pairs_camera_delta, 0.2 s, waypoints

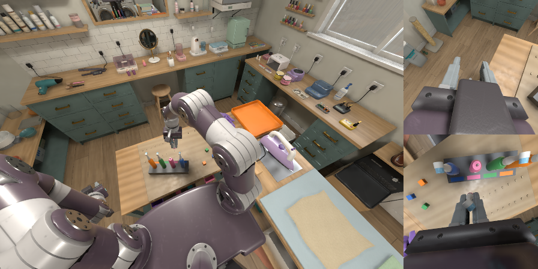R -159 62 778, -7 73 68, -99 3 -13, 13. L -509 251 617, -68 -4 73, 67 -45 59, 44. Base. Camera 865, 0 -59 -81

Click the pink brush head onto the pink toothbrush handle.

R: position x=-13 y=+21 z=-22 rotation rx=-5.0 ry=+12.1 rz=+14.1 grip=-13 | L: position x=+0 y=+0 z=+0 | base forward=+0 left=+0 turn_left=+0.0
